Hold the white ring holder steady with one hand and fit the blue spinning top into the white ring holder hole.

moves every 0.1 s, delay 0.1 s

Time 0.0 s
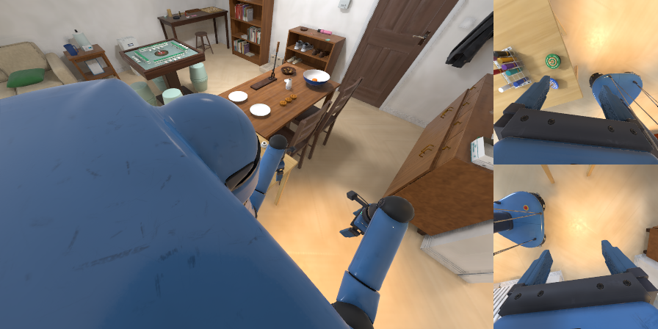C553 R607665303500599512572491569094e567635233 L541679376509599507525504403094e501647305 E563553

hold
E491500
E468502
E436503
E403505
E377506
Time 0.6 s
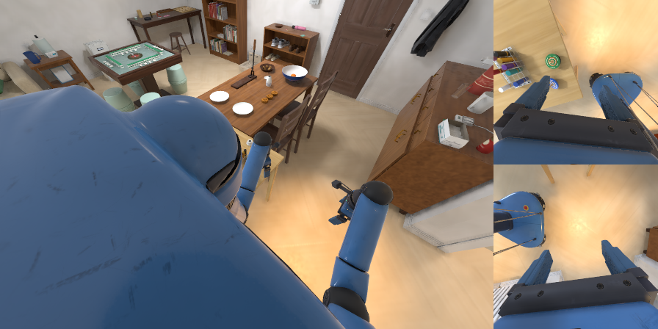C554 R589665325497599512554491583094e565634247 L508679381507599509546504411094e484647303 E551554

E364507
E364506
E378506
E404504
E439503
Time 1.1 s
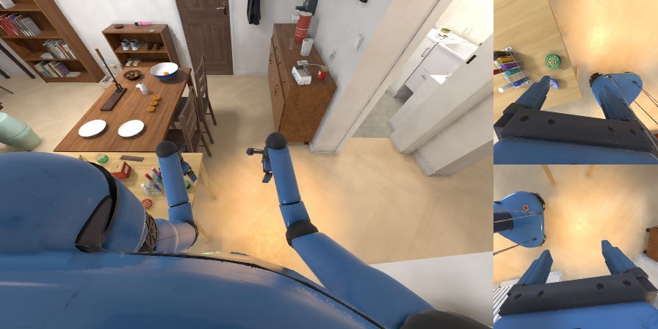C555 R517664358491599508494491599094e545634281 L418678354500599511590505456094e446647278 E514556

hold
hold
hold
hold
hold
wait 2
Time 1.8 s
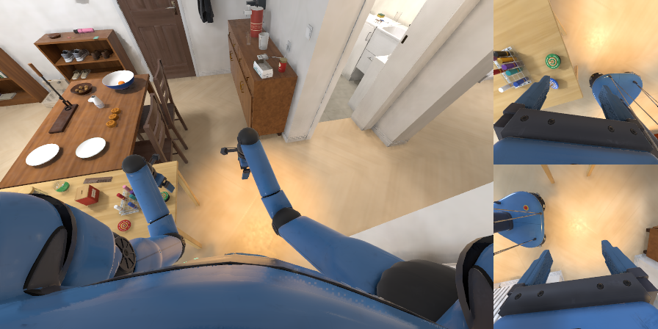C556 R498664358490599506479491597094e537634287 L401678340499599511596505471094e440646269 E505556

B500501500
B499504500
B499508500
B498512500
B497515501
B497518501
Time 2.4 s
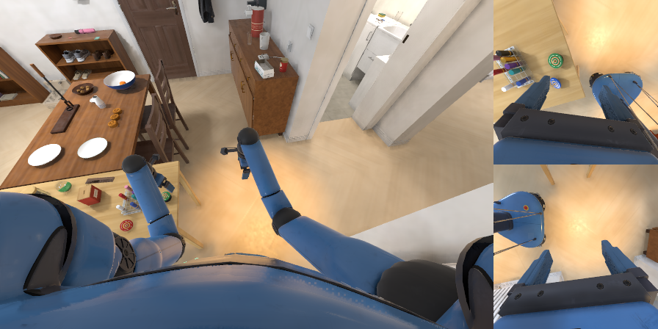C556 R497664358489599506479491597094e536634287 L400678340499599511596505471094e440646268 E505556

B497521500
B496524500
R500500500 L500500500 B495527501
B495531501
B494534500
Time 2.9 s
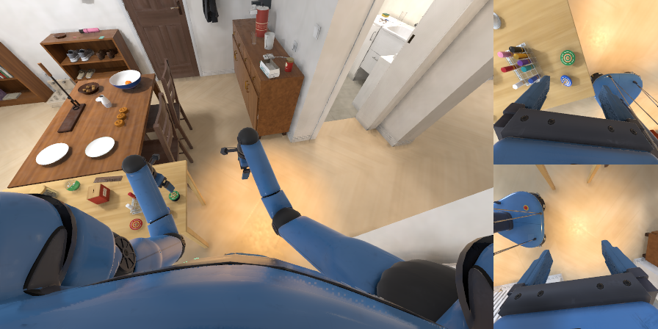C556 R497664358489599506479491597094e538634287 L400678340499599511596505471094e441646269 E505556

B494536500
B493538501
B493541501
B492544501
B492545501
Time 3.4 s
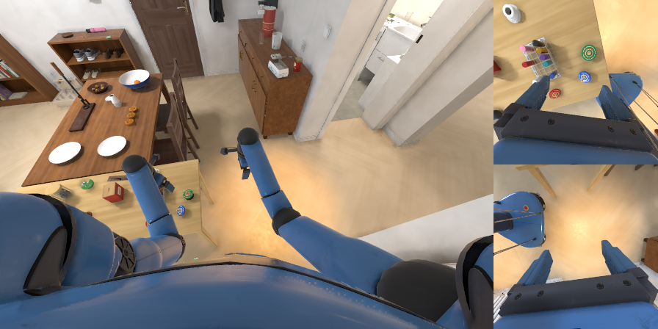C556 R498664358489599506479491597094e536634287 L400678340499599511596505471094e440646268 E505556

B492547501
B492549501
B492550501
B491551501
B491552501
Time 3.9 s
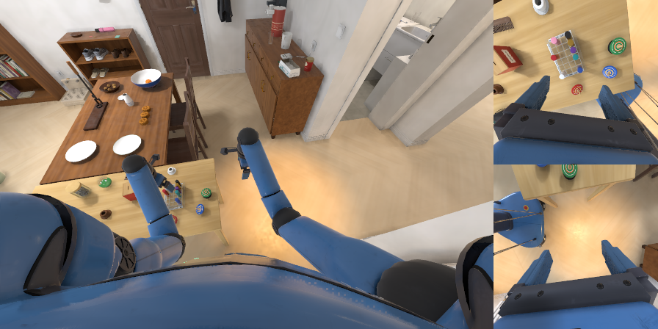C556 R498664358490599506479491597094e537634287 L401678340499599511596504471094e440646268 E505556

B491553501
B491553502
B491554502
B491554501
B491554501
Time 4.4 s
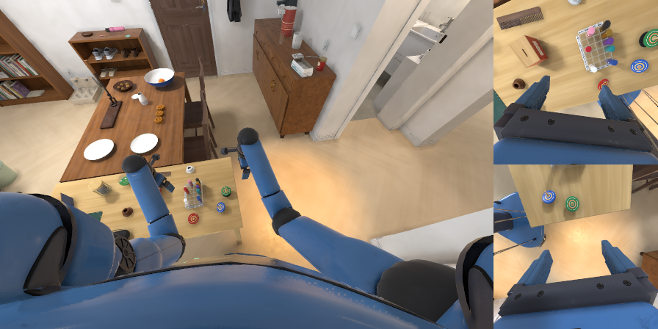C556 R498664358490599506479491597094e540634287 L401678340499599511596505471094e443646269 E505556

B491553501
B491552501
B491551501
B491551501
B491549501
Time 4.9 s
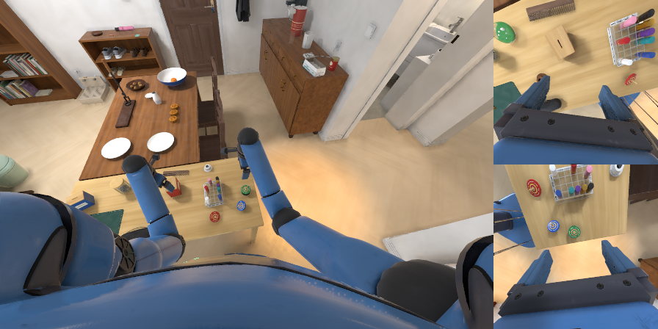C556 R498664358490599506479491597094e540634287 L401678340499599511596504471094e443646269 E505556

B492548501
B492546501
B493544501
B493542501
B493540501
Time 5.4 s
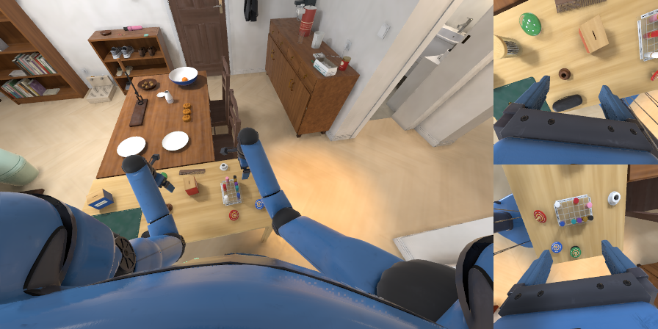C556 R498664358490599506479491597094e537634287 L401678340499599511596504471094e440646269 E505556

B493537501
B494534501
B495532500
B495529500
B496526501
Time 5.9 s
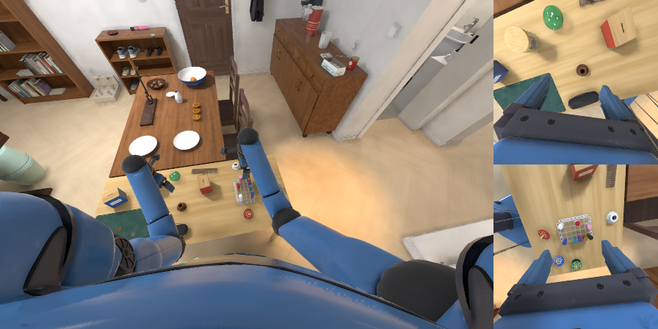C556 R498664358490599506479491597094e537634287 L401678340499599511596504471094e440646269 E505556

B496523501
B497520500
B497516500
B498513500
B498509500
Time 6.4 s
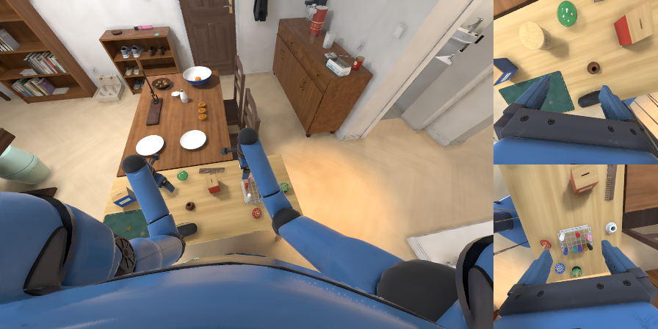C556 R498664358490599506478491597094e538634287 L401678340499599511596504471094e441646269 E505556

B499506500
hold
hold
hold
hold
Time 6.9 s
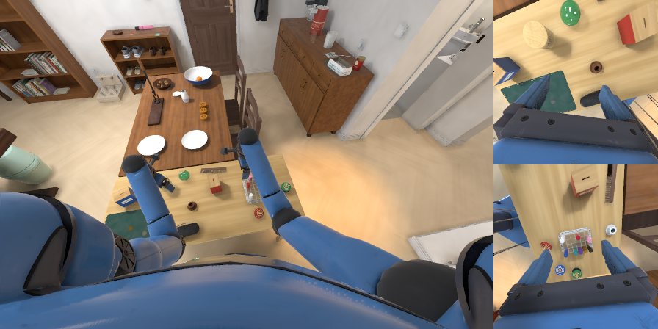C556 R498664358490599506479491597094e537634287 L401678340499599511596504471094e440646269 E505556

hold
hold
R506501499501502500460 L505501509502504498482
R513502498502505500460 L512502520503508497500
R520504497504508499460 L521503530505511495500
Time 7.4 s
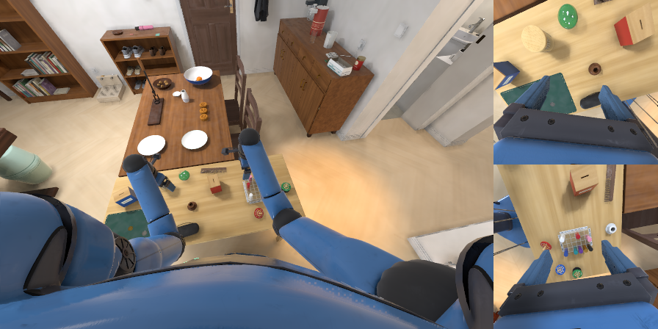C556 R500664358490599508481490598094e538634287 L402679343501599513594503467094e440646269 E505556

R525505496505509499460 L527504536507514494500
R527504495505509499470 L530503539508515493500
R526502494505510500500 L532501538508515492500
R526501493505510500500 L535500537508515491500
R526501492505510499500 L537499536508514491500
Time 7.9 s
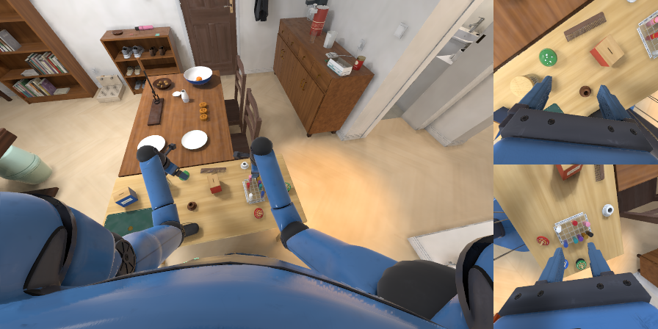C556 R513666356493598518498481598046e544640278 L417680363518596522582498443080e438644278 E505556

R526501491505510499500 L540497535509514491500
R525500490505509499500 L542495535509513491500
R525498489505509499500 L544494533509513490500
R526497488505510499500 L546492531509513490500
R525497488505510500500 L546491529509512490500
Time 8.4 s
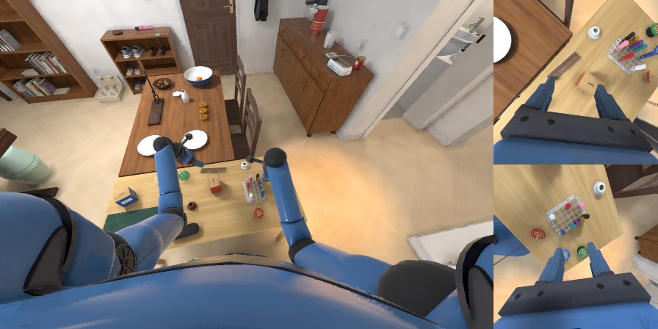C556 R527666350498596529516472595046e550645267 L440679382540587529565496424076e439640288 E505556

R525496487505510500500 L547489528509511489500
R524495486505509499500 L548488526508510489500
R524494485505509499500 L549486524508509489500
R524493484505510499500 L549485522508508488500
R524492484505510499500 L549484520508508488500
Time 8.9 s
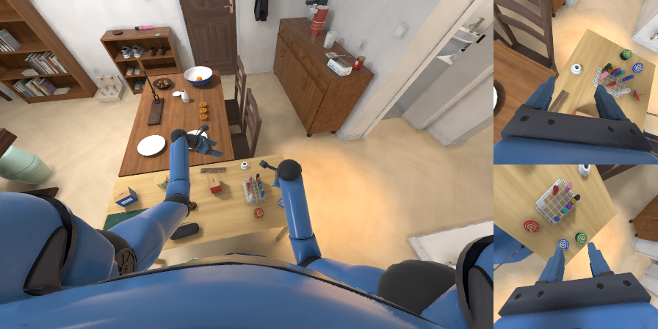C556 R542663342506592539534462586046e556648252 L469672398564570532546497411076e443633300 E505556

R523492483505509500500 L549482519507507489500
R522491483505509500500 L547482517507506489500
R518492486504508499500 L538485512505505491500
R512495490503505499500 L526489508503503493500
R505497495 L513494504502501496500
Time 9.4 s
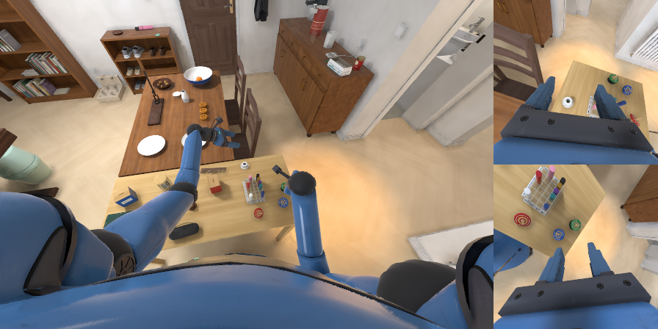C556 R553659334512588545546455577046e559649241 L490663406578554530536500407076e448628309 E505556

R501499499500501500500
hold
R499500500
L500500500
R500502499 L500502500
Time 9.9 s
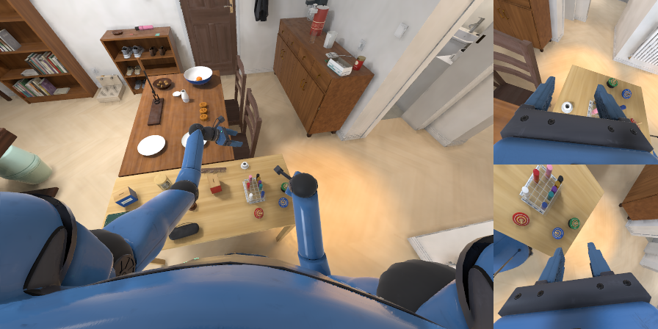C556 R553658334512588545546455576046e559649241 L491663406579553531536500407076e449628308 E505556

R500507500e500507500 L500507500e500507500
R500512500e500514501 L500512500e500514500
R500517500e500519501 L500517500e500519500
R500521500e500520499 L500521500e500520500
R500525500e501521497 L500525500e500520500
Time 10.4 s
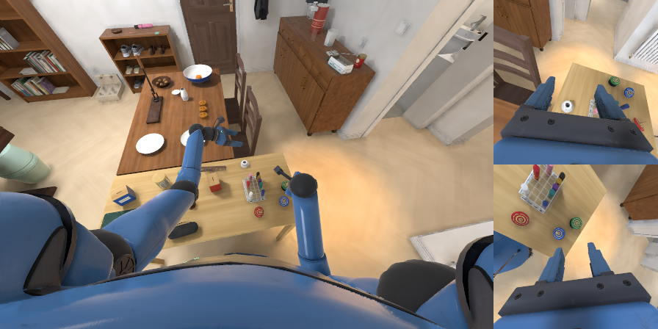C556 R553659334512589545546455576046e559649241 L491664406579553531536500407076e449628308 E505556

R500524500e500520498 L500524500e500520500
R500521500e500520499 L500520500e500520500
R500519499e500520500 L500519500e500520500
R500520499e500520500 L500520500e500520500
R500521500e500520499 L500521500e500520500
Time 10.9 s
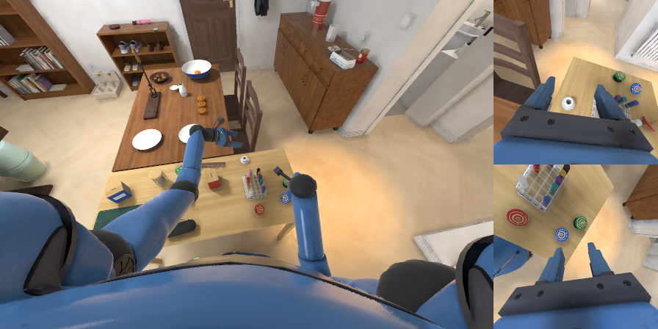C556 R553660334512588545546455576046e559649240 L491665406579553531536500407076e449627309 E505556

R500520500e500520500 L500519500e500520500
R500519500e500520500 L500519500e500520500
R500519500e500520500 L500519499e500520500
R500518500e500520501 L500518499e500520500
R500519499e500520500 L500519500e500520500
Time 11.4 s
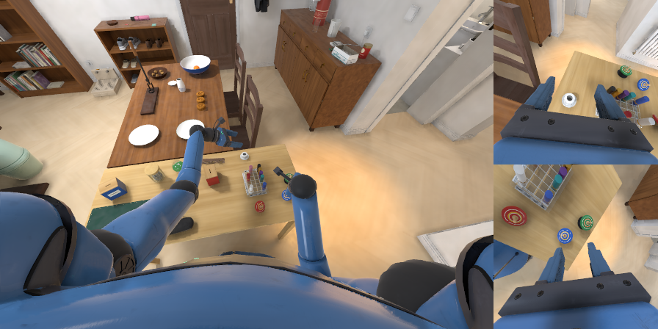C556 R553660334512588545546455576046e559649240 L491665406579553531536500407076e449627309 E505556

R500520500e500520499 L500521500e500520500
R500519500e500520500 L500519500e500520500
R500518500e500520501 L500518500e500520500
R500520500e500520500 L500520500e500520500
R500521500e500520499 L500520500e500520500
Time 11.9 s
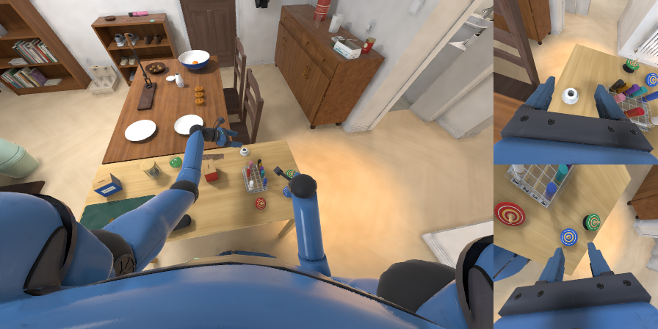C556 R553660334512588545546455576046e559649240 L491665406579553531536500407076e449627309 E505556

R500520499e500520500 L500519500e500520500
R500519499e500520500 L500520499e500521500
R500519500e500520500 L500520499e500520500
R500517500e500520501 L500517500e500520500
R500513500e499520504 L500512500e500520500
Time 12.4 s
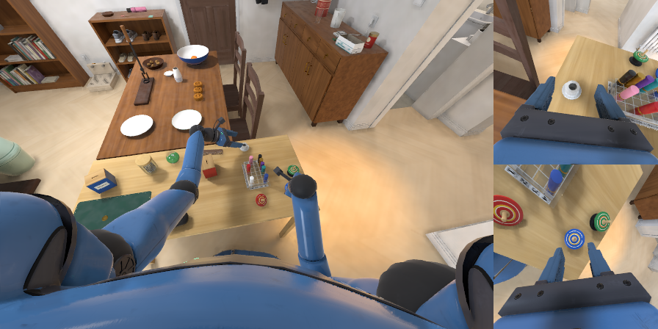C556 R553660334512588545546455576046e559649240 L491665406579553531536500407076e449627309 E505556

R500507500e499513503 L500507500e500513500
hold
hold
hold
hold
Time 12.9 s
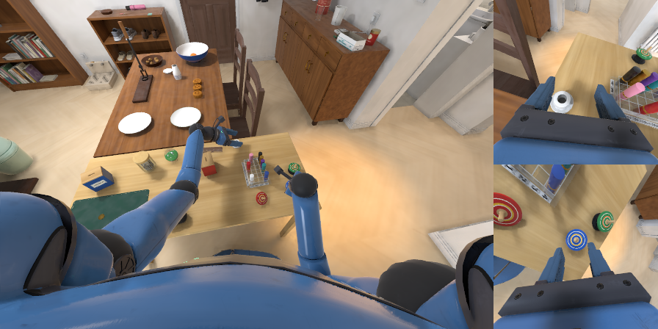C556 R553658334512588545546455576046e559649241 L491663406579553531536500407076e449628309 E505556

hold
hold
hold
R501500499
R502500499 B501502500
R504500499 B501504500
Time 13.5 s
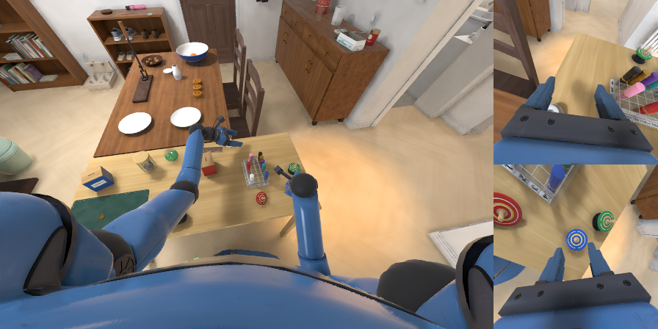C556 R553658334512589545546455576046e559649241 L491663406579553531536500407076e448628309 E505556

R506500498 B502507499
R507500497 B502508499
R508500497 B503510499
R510500496 B503511500
R512500495 B503513499
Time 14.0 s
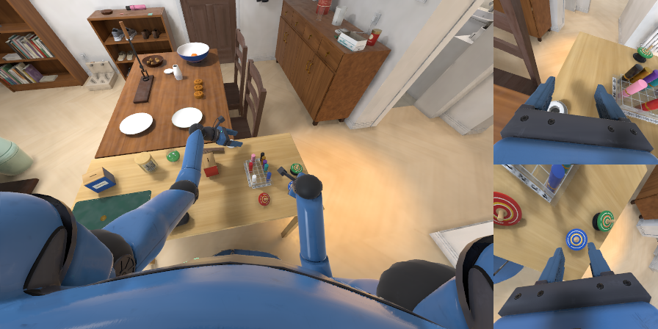C556 R557658333512588545547455576046e559649239 L491663406579553531536500407076e448628309 E505556

R512500495 B504514499
R513499495 B504515499
R513500495 B504515499
R513501495 B504515499
R514500495500499500500 B504515499
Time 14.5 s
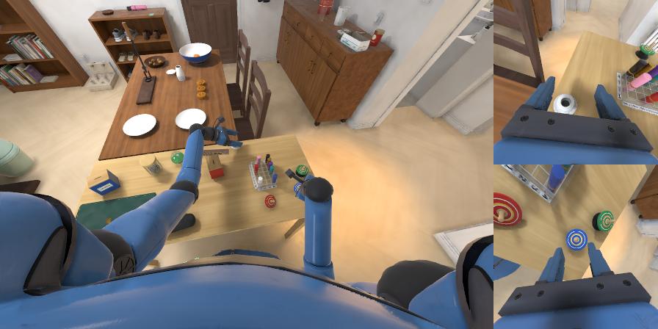C556 R564659330512589545546455576046e558649236 L492663406579553531536500407076e448628309 E505556

R514499495 B504514499
R512499495 B504513499
R511500496 B503512499
R510501496 B503511499
R509500496 B503510499
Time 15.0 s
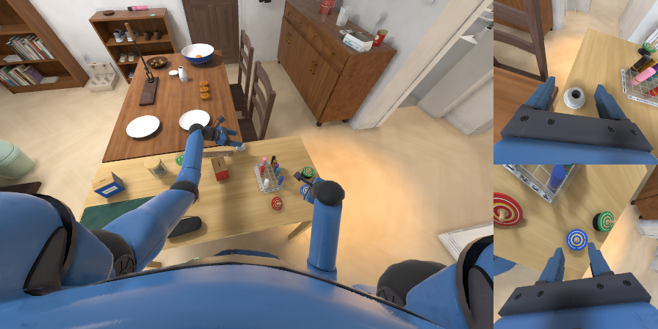C556 R571659327512589545546455577046e558649233 L492663406579553531536500407076e448627309 E505556

R508500497 B502508499
R506500498 B501506500
B501504500
R502499499
hold
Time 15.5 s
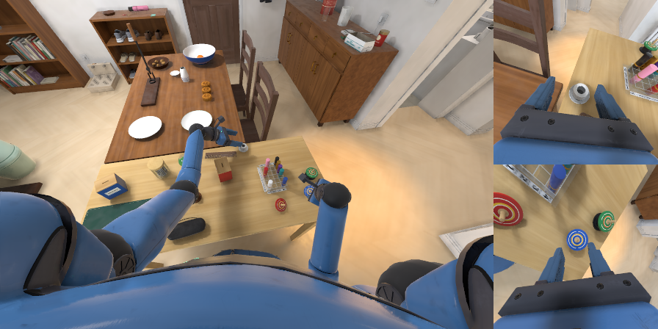C556 R574659326512588545546455577046e558649233 L492663406579553531536500407076e449627309 E505556

hold
R500500500
hold
hold
R501506504501500500478 L502504495500502500492
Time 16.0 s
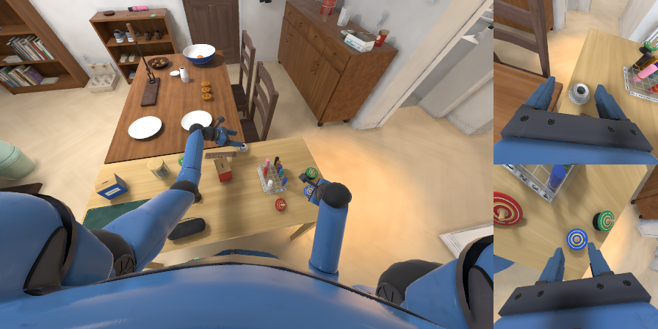C556 R574658326512588545546455577046e558649233 L491663406579553531536500407076e449628309 E505556

R502513508 L505510490500503500500
R502517510501499500500 L508516492500503500500
R502518510 L510519496
R503517509 L510518500
R502515508 L509516500
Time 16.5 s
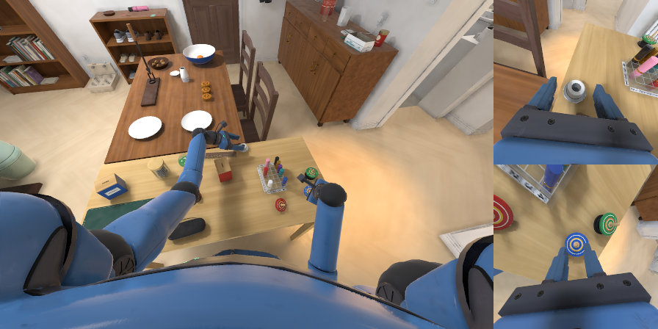C556 R575666331511588546545454576024e557649232 L495671403580553528533500405068e450628308 E505556

R502512506 L508512501
R501510505 L506510501
R501508504 L504507501
R501505503 L503505501
L502503501
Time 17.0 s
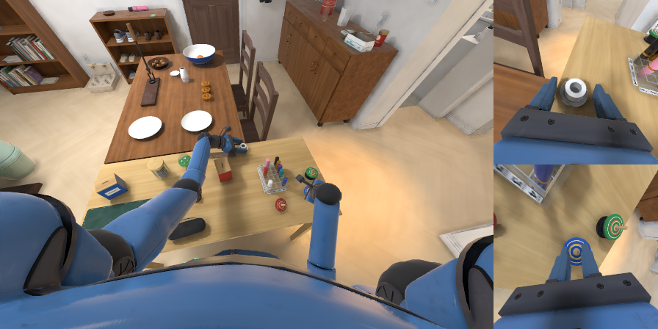C556 R576672334511588546545454576024e557649233 L499677404580553528533500405068e452626310 E505556

R500500500
hold
R500500500500500501477 L500499500500500500485
hold
R500500500500500500500 L500500500
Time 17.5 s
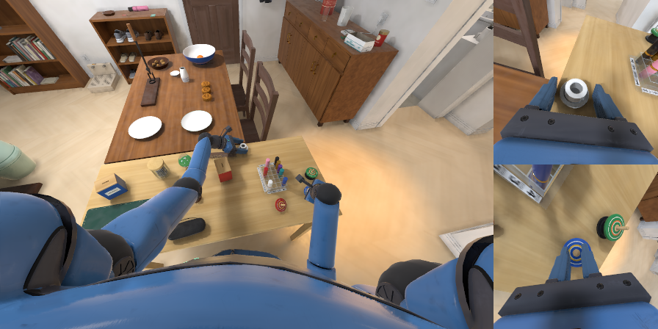C556 R576673335511588546546454576024e557649233 L499677404580553528533500405068e452626311 E505556

hold
hold
hold
hold
hold
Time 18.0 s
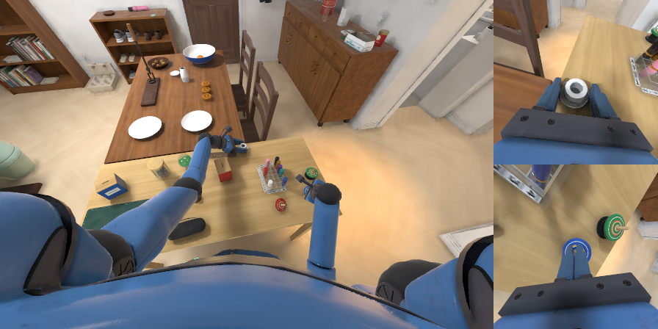C556 R576673334511588546545454576005e557649233 L499677404580553528533500405055e452626311 E505556

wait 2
R498488503500500501500
R497475507499500503500
R493465514498500505500
R488459522497500506500
R482461528497500506500
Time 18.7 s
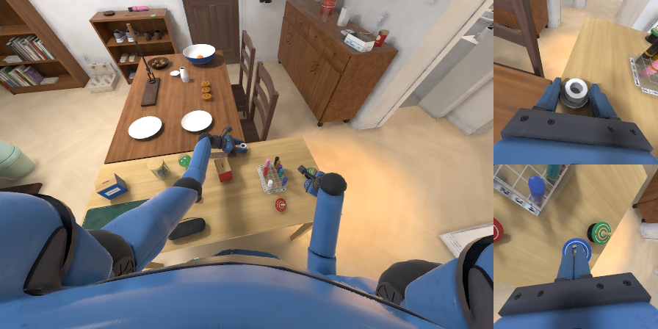C556 R574661339506589545548458577006e559649242 L499677404580553528533500405055e452626311 E505556

R478467533497500506500
R473474536497500507500
R470479537498499507500
R468485538498499506500
R466490539498500506500
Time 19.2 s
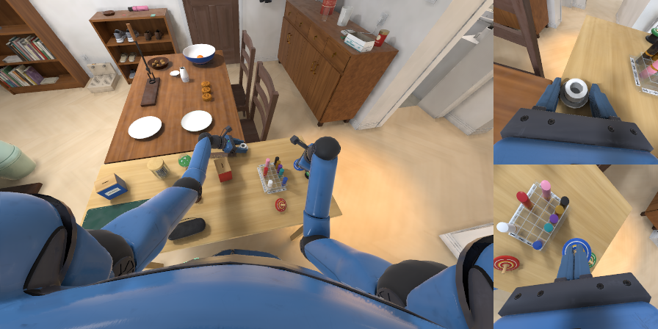C556 R558645360494592539552469580006e560643275 L499677404580553528533500406055e452626311 E505556

R465494539498500506500
R464498538499500506500
R463501537499500506500
R462504537499500506500
R462506536499500506500
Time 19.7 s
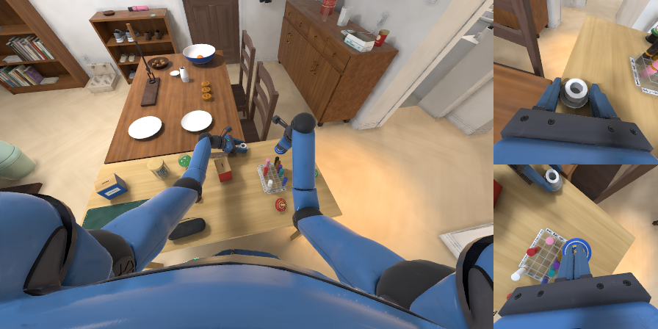C556 R537645381485592535555478581006e553633293 L499677404580553528533500406055e452626311 E505556

R462509534498500507500
R461511533498500507500
R460513531499500506500
R459515528499500507500
R458517525498500507500
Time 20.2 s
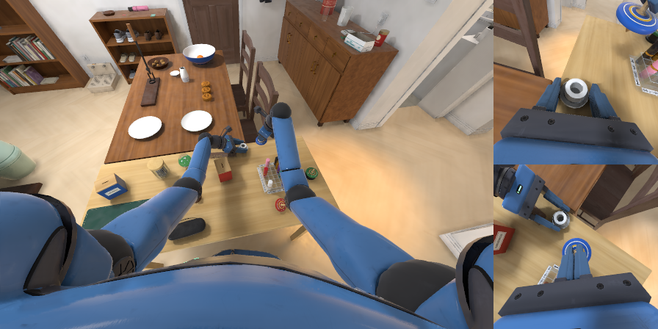C556 R515651398473591531557489582006e546622305 L499677404580553528533500406055e452626311 E505556

R460518520498500507500
R465517513499500507500
R475514506499500506500
R484510502499500504500
R493505501
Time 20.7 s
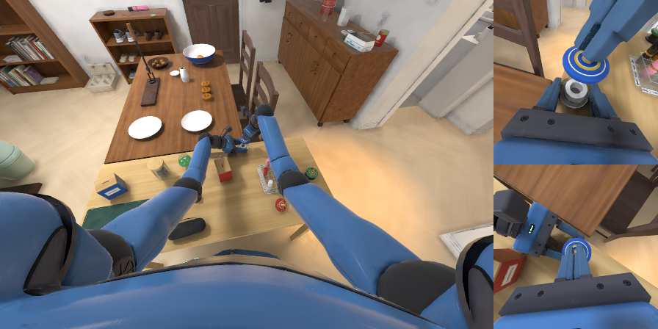C556 R498659404464589527557499582006e540613312 L499677404580553528533500406055e452626311 E505556

hold
hold
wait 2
R500503499
R499507499499500501500
R499510499
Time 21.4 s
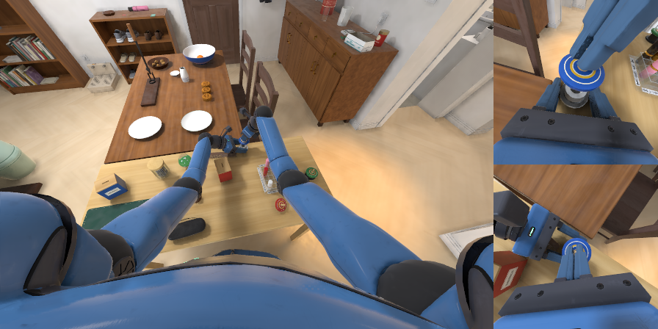C556 R498661404463589527557499582006e540613311 L499677404580553528533500405055e452626311 E505556

R501511500499500501500
R501511500
R501508500
R501505500
R501503500 L500499499500500500514
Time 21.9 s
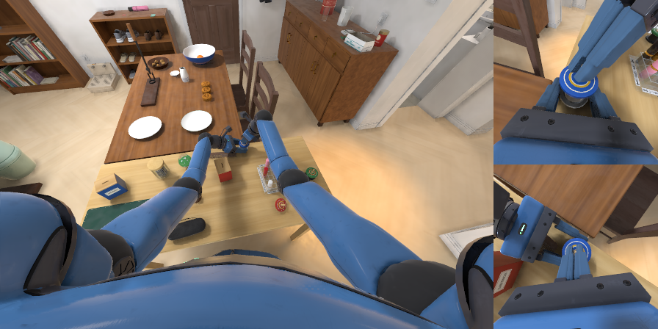C556 R498666404462589526557501582006e540613312 L499677404580553528533500405055e452626311 E505556

hold
hold
L500500500
hold
R500500500
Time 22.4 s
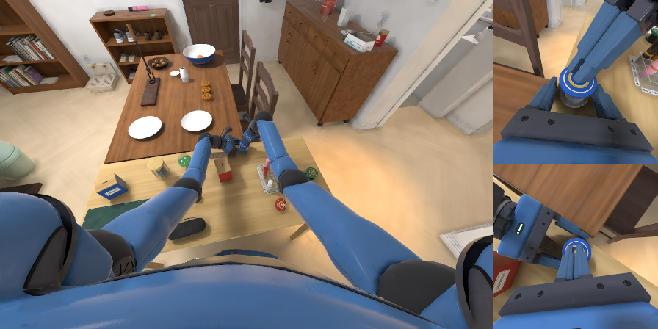C556 R498667404462589526557501582006e541613312 L499677404580553528533500405069e452626310 E505556

R499501500 L500499499499500500500
R497504499 L501496497492500498500
R496506498 L501494495487500496500
R497506499 L501495497490500496500
R498504499500500500520
